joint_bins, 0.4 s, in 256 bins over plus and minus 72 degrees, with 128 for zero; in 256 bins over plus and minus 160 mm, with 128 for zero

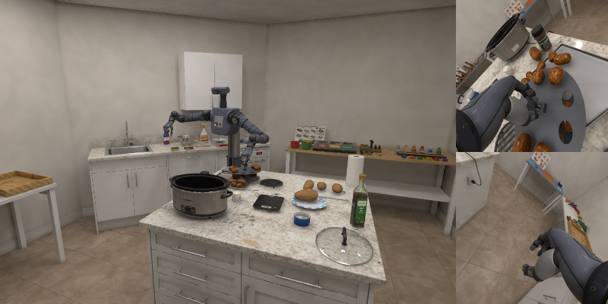R joints 64 69 -54 117 69 -72 30, 520 -290 288, 0 -1 -100, 97 26 0, 22, tips 15 21 124, 15 73 126, 7 43 74, -10 40 66, -21 39 59. L joints -23 55 38 95 62 -64 -7, 407 614 142, 1 0 -100, -98 -19 -1, 17, tips 15 -30 124, 23 -58 125, 7 -66 127, -10 -43 56, -22 -42 50. Torso joints 866. Base. Camera 1973 1980 715, -69 -69 -22, -71 71 0

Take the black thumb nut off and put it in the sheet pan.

128 128 128 128 128 128 128 58 128 128 128 128 128 128 128 128 128 128 128 128 128 128 128 128 129 130 129 129 126 128 11 128 131 129 128 125 128 129 126 128 128 128 128 128 128 128 128 128 128 128
